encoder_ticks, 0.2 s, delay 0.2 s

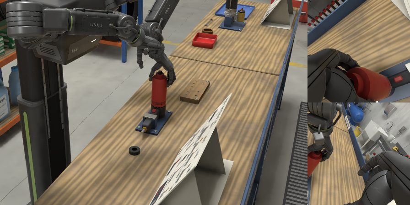R joints 129 47 -120 125 108 -30 9, 429 -45 325, 3 17 -99, 46 88 16, 38, tips 12 5 105, 13 73 106, 6 36 62, -8 34 55, -18 33 50. L joints 121 34 -134 136 70 -66 125, 379 130 165, -25 -10 -96, -89 -37 26, 57, tips 14 -5 104, 18 -74 105, 3 -75 105, -11 -69 102, -22 -70 93. Torso joints 789. Base. Camera 1070 -1224 920, -41 77 -49, 87 48 4
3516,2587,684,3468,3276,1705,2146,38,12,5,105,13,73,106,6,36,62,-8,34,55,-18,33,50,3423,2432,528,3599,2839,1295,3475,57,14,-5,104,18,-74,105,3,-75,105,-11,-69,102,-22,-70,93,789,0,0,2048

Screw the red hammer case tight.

3514,2587,684,3467,3276,1706,2144,38,12,5,105,13,74,106,6,36,62,-8,34,55,-17,33,49,3341,2603,601,3590,2814,1444,2728,40,14,-36,99,18,-56,103,4,-64,104,-11,-65,102,-23,-71,92,790,0,0,2048
